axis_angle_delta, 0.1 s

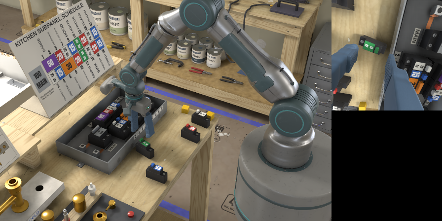R 583 35 966, 1 0 -100, 99 -10 1, 57. Base. Camera -151 1102 2065, 39 -68 -62, -87 -49 0

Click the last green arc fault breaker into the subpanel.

position: -1.0 0.8 -1.1; rotation: -0.01 0.00 -1.00 5.5
base: 0.0 0.0 0.0
